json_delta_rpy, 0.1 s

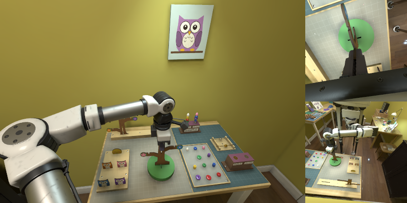R 607 -191 152, 0 -1 -100, -97 25 0, 3. Base. Camera 256 -29 605, 82 -28 -50, -32 -95 0

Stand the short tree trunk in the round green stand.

{"arm": {"position": {"x": 0.2, "y": -0.1, "z": -1.1}, "grip": 0.00}}
